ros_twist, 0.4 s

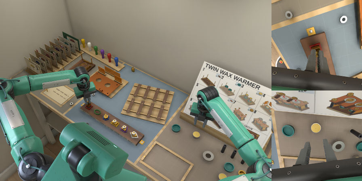R 603 -278 131, 0 0 -100, 0 -100 0, 32. L 578 349 65, 1 0 -100, 73 -68 1, 6. Base. Camera -198 -264 1166, 63 26 -73, 37 -93 -1

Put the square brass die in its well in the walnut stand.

right_twist: {linear: {x: 0.000, y: 0.000, z: 0.000}, angular: {x: 0.00, y: 0.00, z: 0.00}}
right_gripper: {position: 0.032}
left_twist: {linear: {x: -0.001, y: -0.003, z: -0.001}, angular: {x: 0.00, y: 0.00, z: 0.00}}
left_gripper: {position: 0.000}
cmd_vel: {linear: {x: 0.000, y: 0.000}, angular: {z: 0.000}}
